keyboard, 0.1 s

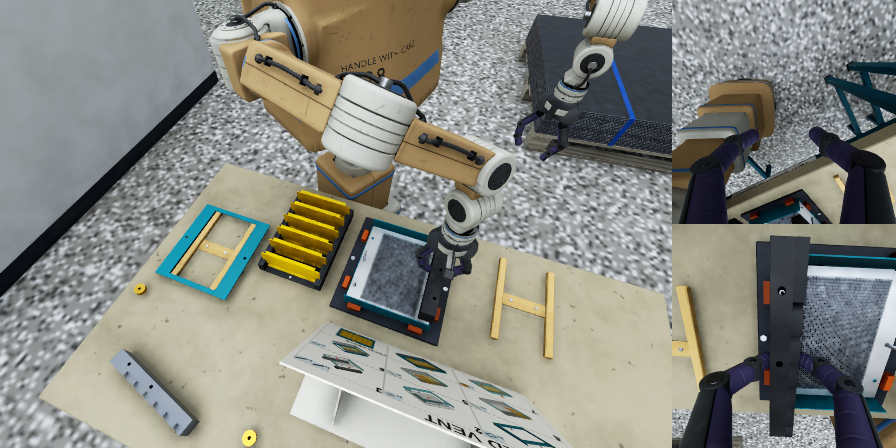R 221 659 329, 1 100 -1, -93 1 36, 23, tips 0 -20 145, 0 20 146. L 508 603 653, -7 100 -6, 62 0 -78, 56, tips 0 36 146, 0 -36 147. Base. Camera 740, 0 82 57, 100 1 0

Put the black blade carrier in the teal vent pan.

R> f3 x15 L> x1
